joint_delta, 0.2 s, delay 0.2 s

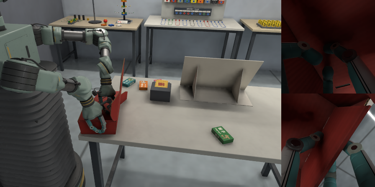R joints 101 28 -126 110 -127 60 -25, 512 -122 813, 28 8 -96, 16 -99 -3, 11, tips 0 -17 149, 5 11 149, -5 11 149. L joints 85 29 -107 102 -114 56 -115, 497 36 796, 11 -38 -92, -99 -11 -8, 10, tips 0 -2 145, 16 -9 108, -17 -10 109. Torso joints 316. Base. Camera 808 -880 1469, -12 86 -50, 99 15 1

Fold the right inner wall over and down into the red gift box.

R472547517488536433453544t500541472i460469455m540469456 L488494495491505500498519t500531512i500500500m500500500 T499 B500500500
